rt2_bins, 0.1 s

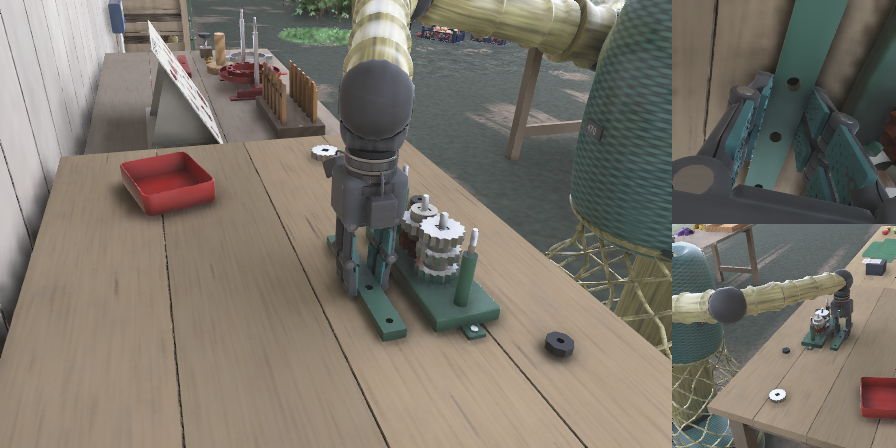R 666 353 22, 0 0 -100, -96 -27 0, 30. Base. Camera 742 909 418, -6 -86 -50, -100 4 4

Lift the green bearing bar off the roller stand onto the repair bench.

0 128 128 128 128 128 128 155 128 128 128
